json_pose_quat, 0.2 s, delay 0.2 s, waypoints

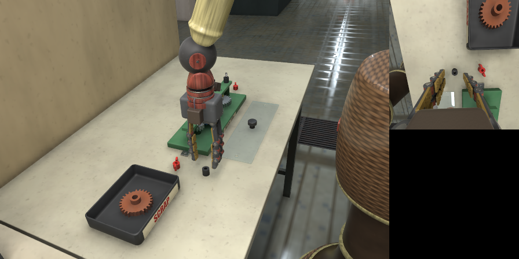R 463 296 66, 0 -1 -100, 98 19 0, 50. Base. Camera 83 808 571, 52 -65 -55, -81 -58 -8
{"arm": {"position": [0.463, 0.296, 0.066], "rotation": [0.002, 0.637, 0.771, -0.001], "gripper": 0.050}, "base": [0.000, 0.000, 0.000]}

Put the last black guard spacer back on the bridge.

{"arm": {"position": [0.463, 0.295, 0.049], "rotation": [0.006, 0.637, 0.770, 0.000]}}
